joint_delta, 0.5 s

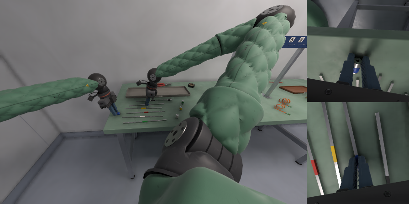R joints 32 124 -50 134 108 -47 -19, 426 -580 815, 21 14 -97, 57 -82 0, 5. L joints 97 -9 -94 87 -70 78 -65, 546 -401 816, -24 -10 -97, 37 -93 1, 15. Torso joints 452. Camera 101 -85 1230, 40 -72 -56, -88 -48 0

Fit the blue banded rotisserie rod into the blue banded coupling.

R532529535503554458487495 L532494525478537533503485 T499
